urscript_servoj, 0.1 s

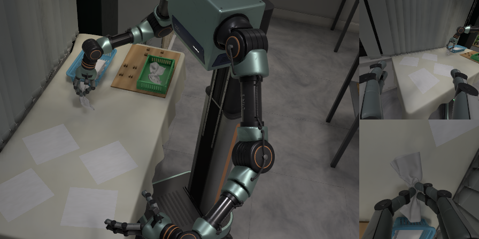R joints -14 27 97 22 -69 19, 400 -391 844, 24 -6 -97, 94 -25 25, 0, tips 0 -15 145, 12 0 146, -12 1 146. L joints 8 43 56 121 -86 -16, 490 381 1027, 38 -89 -23, -92 -40 1, 126, tips 0 75 145, 12 -74 147, -12 -74 147. Torso joints 873. Base. Camera 774 1018 2064, -40 -61 -68, -88 46 11
servoj([-0.2369, 0.4659, 1.6965, 0.3769, -1.2052, 0.3349]) # right
rq_move(255) # right
set_thumb([0.000, -0.015, 0.145]) # right
set_index([0.012, 0.000, 0.146]) # right
set_middle([-0.012, 0.001, 0.146]) # right
servoj([0.1447, 0.7431, 0.9833, 2.1191, -1.5000, -0.2741]) # left
rq_move(0) # left
set_thumb([0.000, 0.075, 0.145]) # left
set_index([0.012, -0.074, 0.147]) # left
set_middle([-0.012, -0.074, 0.147]) # left
set_torso([0.873])
set_base([0.000, 0.000, 0.0000])

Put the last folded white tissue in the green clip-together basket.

servoj([-0.3855, 0.5222, 1.8341, 0.3880, -1.0443, 0.3382]) # right
set_thumb([0.000, -0.014, 0.145]) # right
servoj([0.1454, 0.7425, 0.9831, 2.1178, -1.4994, -0.2734]) # left
